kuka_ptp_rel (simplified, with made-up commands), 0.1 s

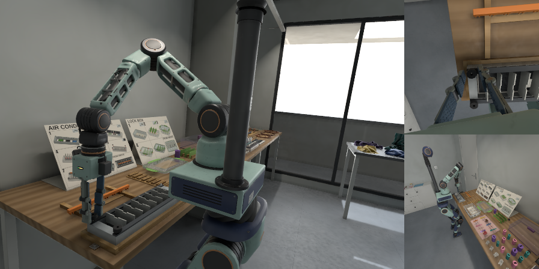R joints 9 52 62 128 -70 47 -89, 301 259 837, 0 1 -100, 20 -98 -1, 36. Torso joints 359. Base. Camera -252 676 1211, 44 -88 -17, -89 -46 8

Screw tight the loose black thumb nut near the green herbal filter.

PTP_REL {A1 0.53, A2 1.30, A3 1.11, A4 -0.24, A5 -0.74, A6 1.65, A7 -6.02}
